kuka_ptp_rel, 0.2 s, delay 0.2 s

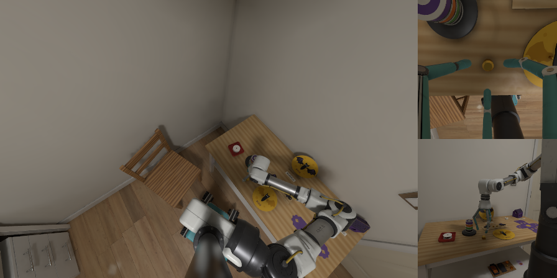R joints 69 36 -108 122 58 -75 -124, 400 -62 71, 0 0 -100, -80 -61 0, 67, tips 0 -40 199, 34 20 200, -34 20 199. Torso joints 489. Base. Camera 28 26 1213, 37 24 -90, 54 -84 0

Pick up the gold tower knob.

PTP_REL {A1 -0.03, A2 -0.03, A3 0.00, A4 -0.06, A5 -0.01, A6 0.01, A7 -0.01}
GRIP(67.1)
